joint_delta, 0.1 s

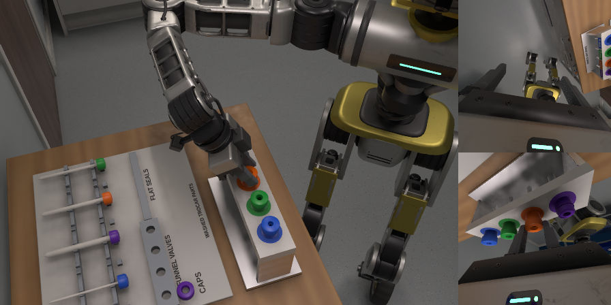R joints 95 76 -93 116 -59 84 -77, 331 -246 159, -21 45 -87, -91 -42 0, 32. L joints 151 40 -109 108 140 -99 64, 307 149 382, 0 0 -100, 0 -100 0, 110. Torso joints 422. Base. Camera 848 -81 910, -57 -23 -79, -37 93 0

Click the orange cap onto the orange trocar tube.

R497500499500498497498512 B500500500
